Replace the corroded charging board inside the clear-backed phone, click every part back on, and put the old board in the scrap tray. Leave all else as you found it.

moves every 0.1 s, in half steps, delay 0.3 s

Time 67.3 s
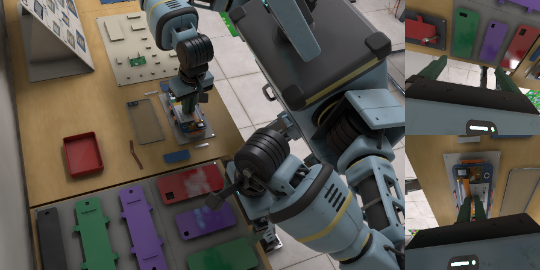C551 R511705434500600501416501446010e475646502 L536677340499600500464499593110e598652303

R505498504
R509498505497502501500
R505502504
R500504500500502500500
R500504500
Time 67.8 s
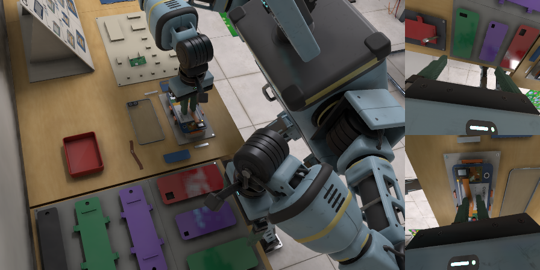C551 R512705434500600500416500446017e475646502 L536677340499600500464499593110e598652303

R500504500
R500504500500500500492
hold
hold
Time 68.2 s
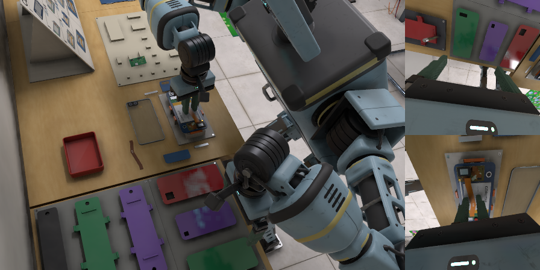C551 R512706434500600500415500447017e475647502 L536677340499600500464499593110e598652303

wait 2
R497502497
R493502496
hold
R495502496
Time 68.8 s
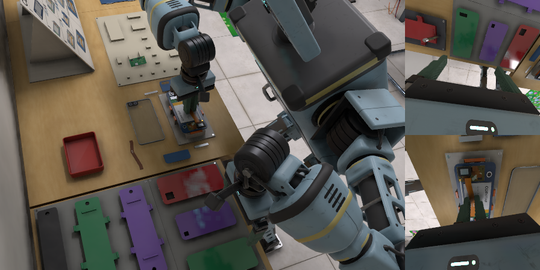C551 R512706434500600500415501447011e475647502 L536677340499600500464499593110e598652303

hold
R498502499
hold
hold
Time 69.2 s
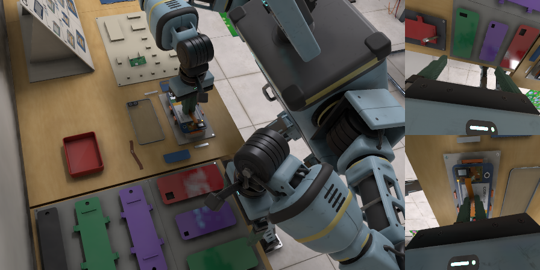C551 R511706434500600500415500447011e475647502 L536677340499600500464499593110e598652303

R500500500514500509500
R500498500524500517500e510468438
R501498498519500513500
R498496499
R496492501
R489484494
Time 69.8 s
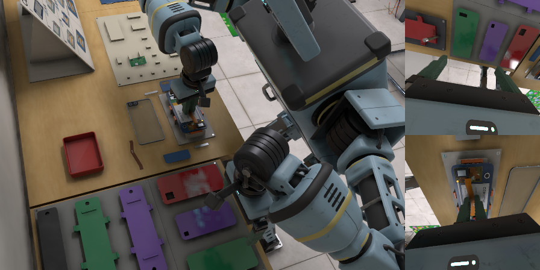C551 R511705433493599511415500447011e477642493 L536677340499600500464499593110e598651303

R474480483498500499500
R458480473
R438486464499500497500
R425490453
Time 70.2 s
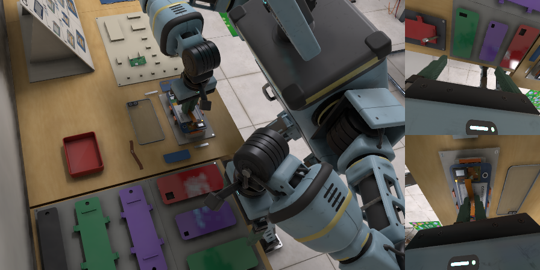C551 R508702432492599512415500447011e477641494 L536677340499600500464499593110e598651303

R418496449498500499500e502502482
R418500449
R418506449498500499500
R418514449496500499500
